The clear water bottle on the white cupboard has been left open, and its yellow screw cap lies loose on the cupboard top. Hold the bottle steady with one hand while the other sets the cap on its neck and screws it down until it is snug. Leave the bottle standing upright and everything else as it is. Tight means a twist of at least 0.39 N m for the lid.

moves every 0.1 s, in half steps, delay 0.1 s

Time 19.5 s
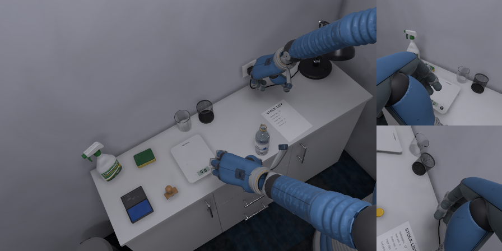C555 R549800493529594517413518545080t527515698i541619700m511623700r482565607e611650416 L507789403511580559597503477095t527485698i537365700m507363700r478364694e564658289

R465596421490486525500t500511500i500495500m501495500e485512678 L568588542551496486500t499502500i500499500m500501500e418686459
R465598423480484528500t500511500i500496500m500495500e482532706 L570592546551498486500e431680496
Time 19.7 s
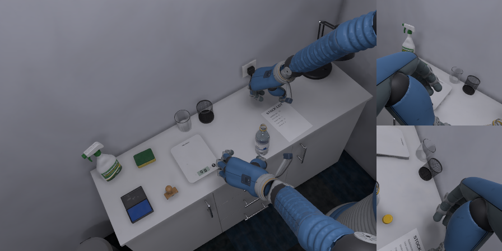C555 R545808485523595520411513543067t527521698i541613700m511615700r482565607e610651421 L512795406513570570598503479082t527476698i537371700m507365699r478364694e555672282

R466594429474482526500t500512500m500497500 L572592546549498486500e443678513
R468586435470482525500t500512500 L568588544547498486500t500505500m500499500e453682514
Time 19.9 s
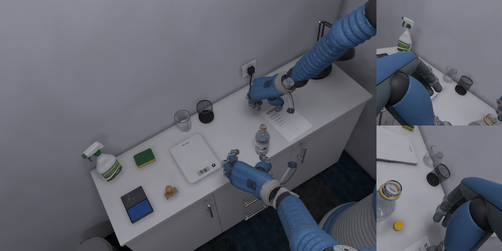C555 R541816479516597518408508539057t527528698i541611700m511613700r482565607e609652434 L517802410514560579598502481087t526480698i537368700m507366699r478364694e550685281

R473570446470486521500t500503499i500498499m500497499 L557574535539498489500e468672505
R480552460474490518500t501512497i500493498m500492498r500500496 L544558526531498491500e480646500
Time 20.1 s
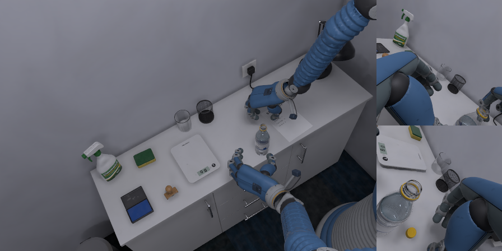C555 R538825472509599512406504533048t527535698i541609700m511610700r482565607e607656450 L523809415516548586598502481093t526485698i537365700m507366699r478364694e546698282

R488534475481494514500t500502500i500499500m500499500r499500500 L529538515522498494500e490604499
R495516486t500512498i500496499m500496499r500500498 L519520508e495556507
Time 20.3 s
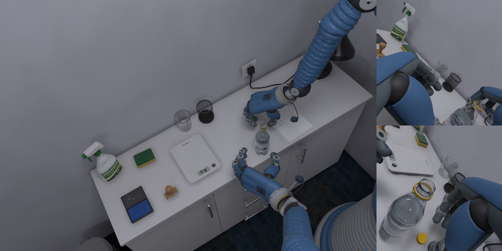C555 R536830468503600505404502530043t527538697i541607699m511607699r482565606e608662463 L526814418516539591598501482094t526485698i537365700m507365699r478364694e544711282

Rt499497501i500504501m500504501r500500502 Le498528504
Rt499498501
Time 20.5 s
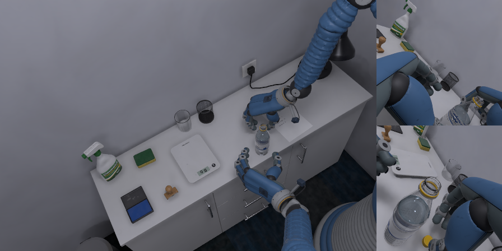C555 R535832466501600502404500528037t527542697i541605699m511606699r481565605e608665470 L528816419516535592598501482094t526485698i537365700m507365699r478364694e543717282

Rr500500502
R502496500498500500500
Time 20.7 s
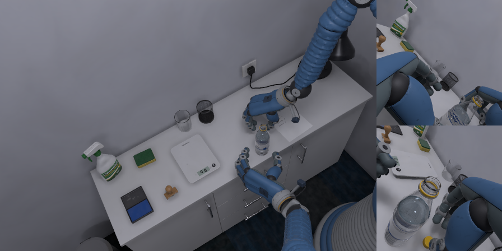C555 R534833466500600501404500528039t527542697i541607699m511607699r482565606e609666472 L529817419516534593598500482094t526485698i537365700m507365699r478364694e543718282

hold
R502498500
